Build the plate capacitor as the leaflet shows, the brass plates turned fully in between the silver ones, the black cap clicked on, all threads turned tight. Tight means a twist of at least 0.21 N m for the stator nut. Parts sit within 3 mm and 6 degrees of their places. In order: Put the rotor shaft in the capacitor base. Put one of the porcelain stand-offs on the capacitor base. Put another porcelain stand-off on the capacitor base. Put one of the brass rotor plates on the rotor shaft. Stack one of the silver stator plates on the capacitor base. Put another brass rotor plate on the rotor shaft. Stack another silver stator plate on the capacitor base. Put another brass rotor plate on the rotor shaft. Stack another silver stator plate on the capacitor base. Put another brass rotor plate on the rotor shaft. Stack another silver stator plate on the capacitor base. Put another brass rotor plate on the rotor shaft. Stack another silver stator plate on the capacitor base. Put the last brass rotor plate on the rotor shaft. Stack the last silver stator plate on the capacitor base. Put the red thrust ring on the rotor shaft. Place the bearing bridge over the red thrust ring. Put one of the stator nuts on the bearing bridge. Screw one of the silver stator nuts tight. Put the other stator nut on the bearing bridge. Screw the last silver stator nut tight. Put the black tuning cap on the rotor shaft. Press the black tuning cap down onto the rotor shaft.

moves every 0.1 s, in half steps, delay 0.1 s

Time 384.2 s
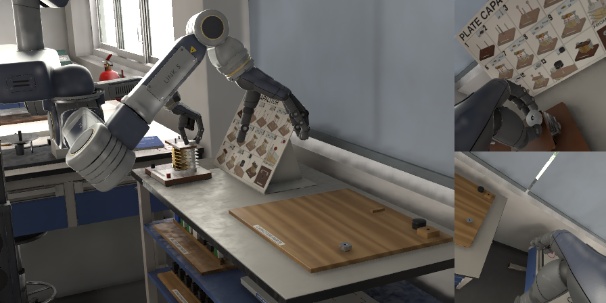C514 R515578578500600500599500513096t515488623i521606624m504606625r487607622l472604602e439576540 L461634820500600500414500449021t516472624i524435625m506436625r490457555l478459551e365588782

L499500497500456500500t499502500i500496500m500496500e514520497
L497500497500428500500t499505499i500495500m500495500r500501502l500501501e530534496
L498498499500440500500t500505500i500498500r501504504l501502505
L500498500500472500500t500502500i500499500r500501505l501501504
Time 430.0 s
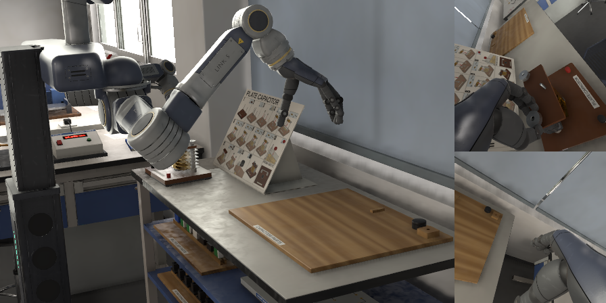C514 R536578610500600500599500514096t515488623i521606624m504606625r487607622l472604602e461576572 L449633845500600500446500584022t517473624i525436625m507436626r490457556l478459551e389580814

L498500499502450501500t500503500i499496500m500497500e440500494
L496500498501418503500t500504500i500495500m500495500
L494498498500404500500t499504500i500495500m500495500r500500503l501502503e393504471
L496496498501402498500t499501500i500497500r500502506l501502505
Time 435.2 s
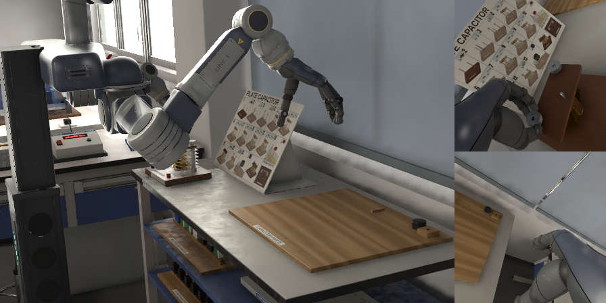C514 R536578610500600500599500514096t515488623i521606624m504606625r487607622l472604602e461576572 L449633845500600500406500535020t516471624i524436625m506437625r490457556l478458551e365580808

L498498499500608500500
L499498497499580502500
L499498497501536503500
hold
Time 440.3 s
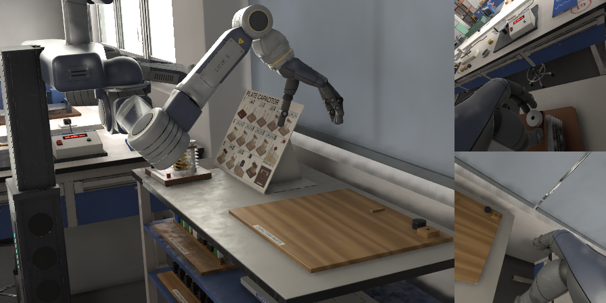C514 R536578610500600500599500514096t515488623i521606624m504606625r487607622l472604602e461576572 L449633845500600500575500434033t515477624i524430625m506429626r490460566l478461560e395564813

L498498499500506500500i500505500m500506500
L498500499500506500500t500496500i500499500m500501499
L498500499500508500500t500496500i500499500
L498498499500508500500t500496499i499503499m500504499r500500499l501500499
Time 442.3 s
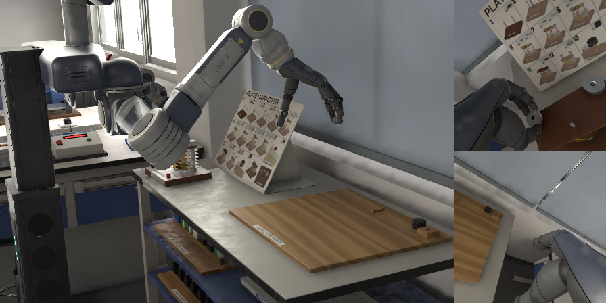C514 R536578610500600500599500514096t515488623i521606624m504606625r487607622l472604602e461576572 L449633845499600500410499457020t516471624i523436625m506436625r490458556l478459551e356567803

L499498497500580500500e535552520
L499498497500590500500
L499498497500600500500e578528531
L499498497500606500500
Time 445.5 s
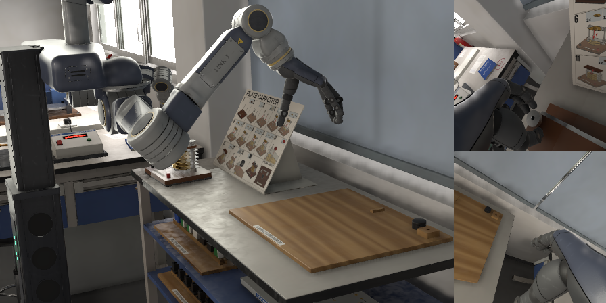C514 R536578610500600500599500514096t515488623i521606624m504606625r487607622l472604602e461576572 L449633845500600500492500400032t515477624i524430626m506430625r490460566l478461560e371561809

L496500498499400502500e601504518
L496500498499400502500
L497498497499418502500e576516507
L497500497499458502500
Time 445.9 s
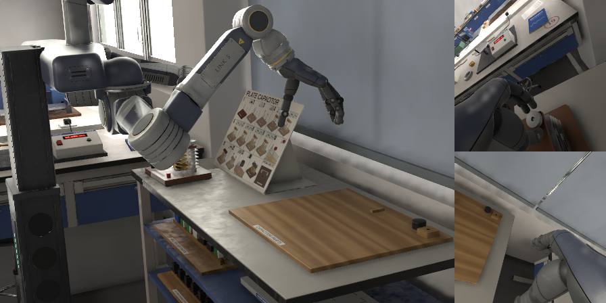C514 R536578610500600500599500514096t515488623i521606624m504606625r487607622l472604602e461576572 L449633846501600501562500421032t515477624i524430626m506430625r490460566l478461560e390564813

L496500498499488502500
hold
hold
L500500500500504500500t500496500i500506500m500505500
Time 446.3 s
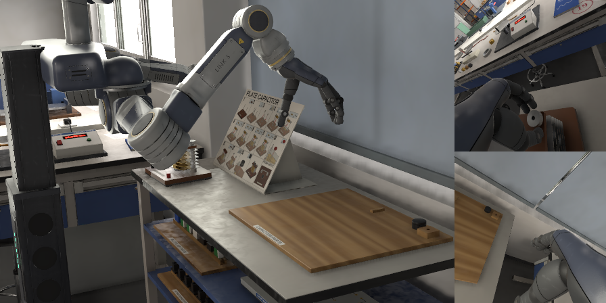C514 R536578610500600500599500514096t515488623i521606624m504606625r487607622l472604602e461576572 L449633845500600500576500434032t515477624i524430626m506430625r490460566l478461560e395565813

L500500500500506500500
L498498499500508500500t499496500i500506500m500505500
L498498499498508499500t499496500i500501500m500505500
L498498499498508499500m500500499
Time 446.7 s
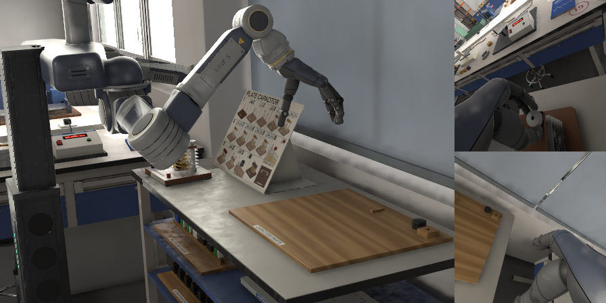C514 R536578610500600500599500514096t515488623i521606624m504606625r487607622l472604602e461576572 L449633845500600500573501432024t515473624i524434626m506434625r490460566l478461560e394564813

L498498499500510500500t500497499i499504499m500502499
L498500499500520500500t501491498i499508498m500505498r500500497l501500498
L498500499501536498500t501489497i499509498m500507498e473486497
L498498499501566498500t501488497r500500497l501500497
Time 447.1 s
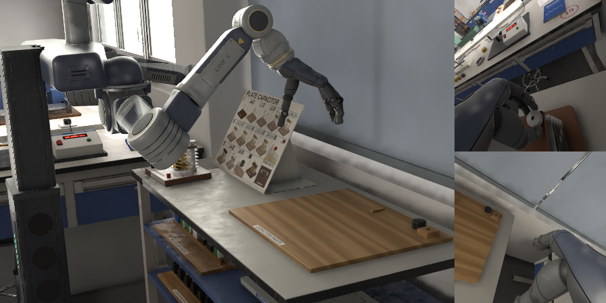C514 R536578610500600500599500514096t515488623i521606624m504606625r487607622l472604602e461576572 L449633845499600500566500425022t515472624i524435626m506435625r490460566l479461559e392564813

L498498499500592500500i499508498r500500497l501500497e419480487
L498498499500604500500r500500497
L498498499501604498500r500500497l500500498e403492473
L499498497499598497500t501486496i498509497m499506498r500500497l500500498
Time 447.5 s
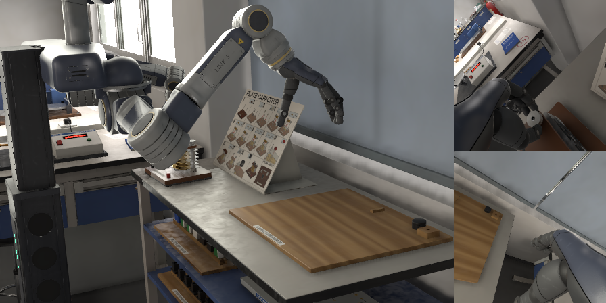C514 R536578610500600500599500514096t515488623i521606624m504606625r487607622l472604602e461576572 L449633845499600500509500400021t516472624i524436626m507436625r490460561l479461556e376560811

L499498497498590499500t501484495m499507497l500500498e434490471
L499500497498580499500i498510497m500508497r500499497l500499498e456488476
L498498499501572498500m500508497l500499498
L498498499501566498500
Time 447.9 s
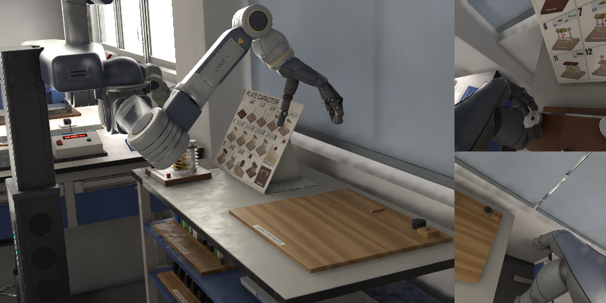C514 R536578610500600500599500514096t515488623i521606624m504606625r487607622l472604602e461576572 L449633845499600499444499417021t516471624i524436626m506436625r490460558l479460553e362558805

L498498499499564497500r499499499l500499499
L498498499499564497500e487550501
L498498499501566498500
L498498499502568501500t500484495r500498499l500499499
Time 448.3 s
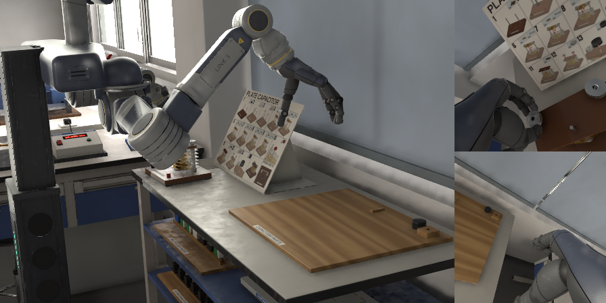C514 R536578610500600500599500514096t515488623i521606624m504606625r487607622l472604602e461576572 L449633845500600499412500453021t516472624i524436626m506436625r490459557l478459552e356566803

L499498497500576500500e528554516
L499500497500586500500
L499500497500596500500
L498500499500602500500e593514536
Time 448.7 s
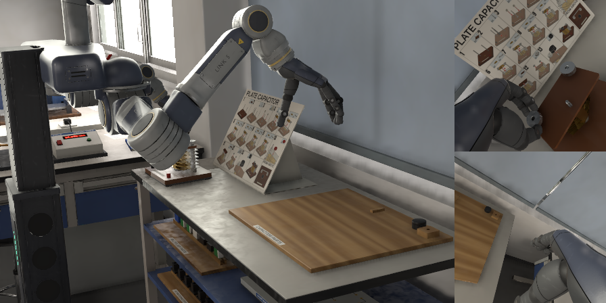C514 R536578610500600500599500514096t515488623i521606624m504606625r487607622l472604602e461576572 L449633845500600500400500508020t516472624i524436626m506437625r490457556l478458551e361579806

L496500498500606500500
L497500497502608501500
L499498497500580500500e600488515
L499498497499536502500
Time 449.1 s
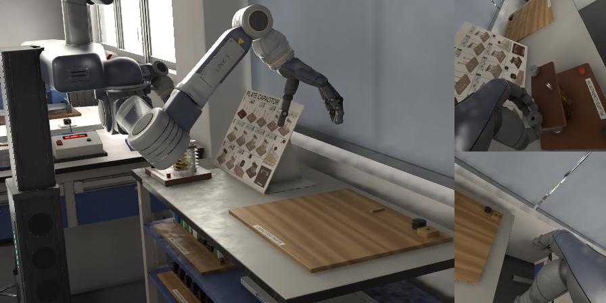C514 R536578610500600500599500514096t515488623i521606624m504606625r487607622l472604602e461576572 L449633845501600500435500576020t516472624i524436626m506437625r490457556l478458551e383581813

Lt499483495m500505498
hold
hold
Lt499484495
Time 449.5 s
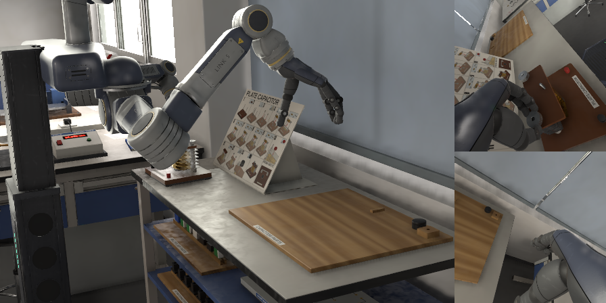C514 R536578610500600500599500514096t515488623i521606624m504606625r487607622l472604602e461576572 L449633845500600499448501585020t515472624i524437626m506437625r490457556l478458551e389579814

L498498499502496501500t500492498i500504499m500503499
L498498499502494501500t501500500i500499500m500499500
L496498498502490501500t500502500i500498500m500498500
L496500498502482501500t500502500i499497500m500497500
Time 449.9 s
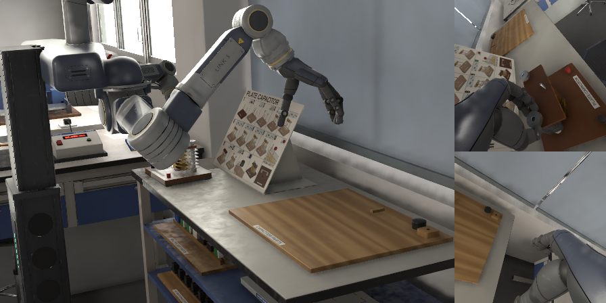C514 R536578610500600500599500514096t515488623i521606624m504606625r487607622l472604602e461576572 L449633845500600499446501584022t515473624i524436626m506436625r490457556l478458551e389579814

L498500499502450501500t500503500i500496500m500496500
L498500499502418501500i500497500m500497500e402508479
L496498500500404500500t500502500i500498500m500497500e395498472
L496498498500400500500t499500500i500498500r500501502l500501501
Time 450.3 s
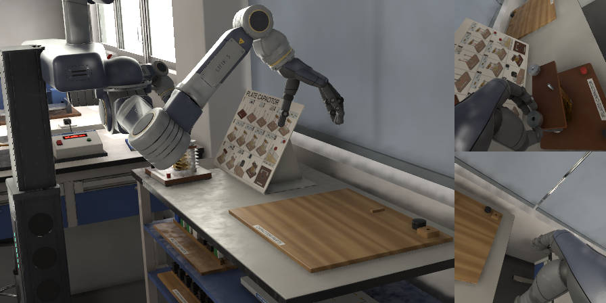C514 R536578610500600500599500514096t515488623i521606624m504606625r487607622l472604602e461576572 L449634845499600500420499560029t515476624i524432626m506432625r490457556l478458551e376581811

L498498499501402498500r500502506l501502505e417480466
L501498498501406498500m501499500r500501504l500502504e438452473
L499498497501416498500r500503504l501502506e459426478
L499498497501426498500r500501505
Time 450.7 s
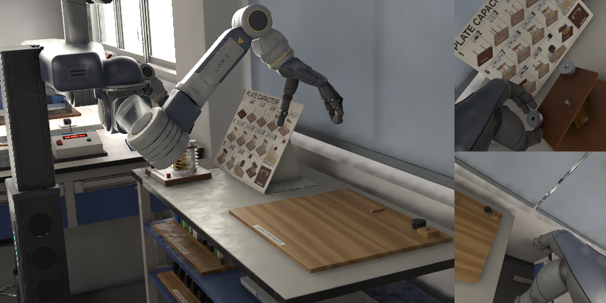C514 R536578610500600500599500514096t515488623i521606624m504606625r487607622l472604602e461576572 L449633845499600500400499491031t515477624i524430626m506430625r490459560l478460555e358575805

L498498499500432500500l501500504
L498498499500436500500r500499503l500500502
L498500499500440500500l500500501e521456502
L499500497500442500500r500500501e512498507
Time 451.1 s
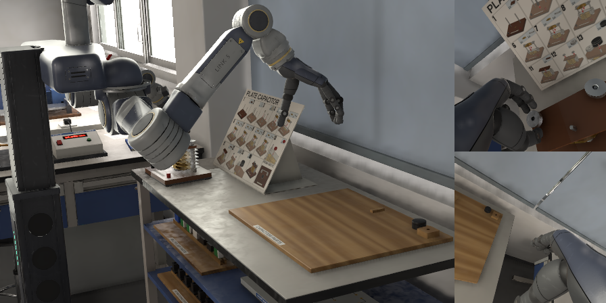C514 R536578610500600500599500514096t515488623i521606624m504606625r487607622l472604602e461576572 L449633845499600500418499443031t515477624i524430626m507430625r490460565l479461559e359557803

L498500499500436500500
L497498501502428501500
L499496502503420499500
L500498500501412498500e570498526
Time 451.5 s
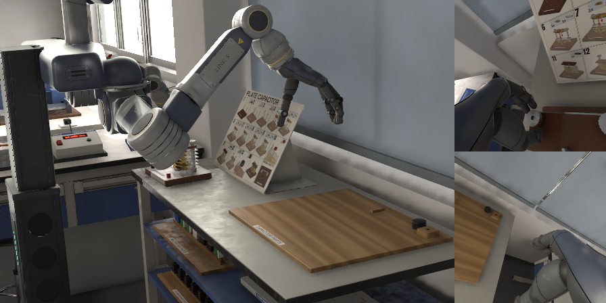C514 R536578610500600500599500514096t515488623i521606624m504606625r487607622l472604602e461576572 L449633845499600499454499411031t515477624i524430626m507430625r490460566l479461560e364556805

L500500500500404500500
L498500499499400502500e596510526
L499500497499400502500
L496500498499400502500e594520514
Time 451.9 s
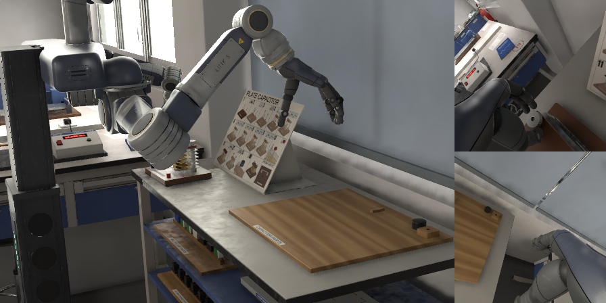C514 R536578610500600500599500514096t515488623i521606624m504606625r487607622l472604602e461576572 L449633845501600500522500402031t515477624i524430626m507430625r490460566l479461560e380557811

L497500497499406502500
L497500497497442501500
L499500497497480501500
L496500498
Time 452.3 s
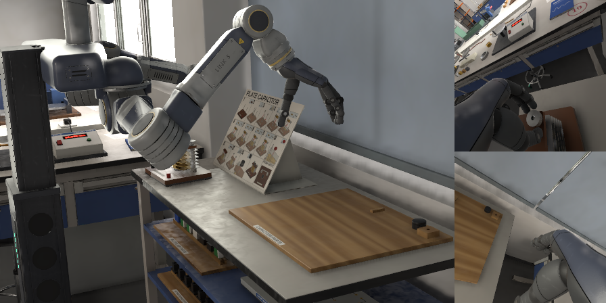C514 R536578610500600500599500514096t515488623i521606624m504606625r487607622l472604602e461576572 L449633845500600500574500433031t515477624i524430626m507430625r490460566l479461560e396561813

L496500498500500500500
hold
Lt500497500i500505499m500504500
L498500499500502500500t500496500i500506499
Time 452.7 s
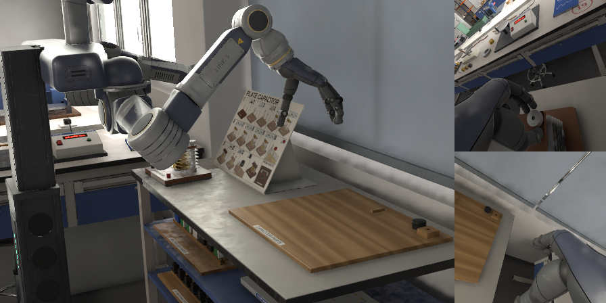C514 R536578609500600500599500514096t515488623i521606624m504606625r487607622l472604602e461576572 L449633845500600500575500434031t515477624i524430626m507430625r490460566l479461560e396561813

L498500499500506500500t500496500i500505500m500504500
L498498499500508500500t500496500i500499500m500505500
L498498499500508500500
L498498499501508498500t500498500i500502500m500501500
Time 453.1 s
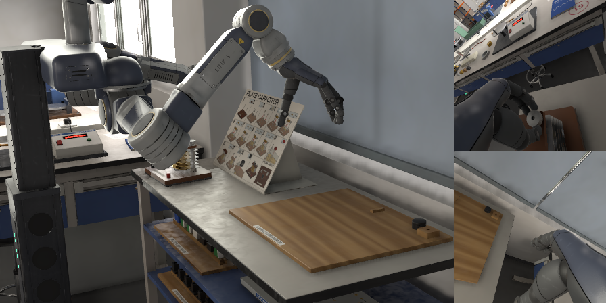C514 R536578610500600500599500514096t515488623i521606624m504606625r487607622l472604602e461576572 L449633845499600500573500432024t515473624i524434625m507434625r490460566l479461560e396561813

L498498499501510498500t501492498i499506499m499503498r500500498l500500498
L498500499500520500500t501486496i499509498m499506497r500500497l501500497e490490498
L498500499500536500500i499507498
L498498499500566500500t500489497r500500497l501499497
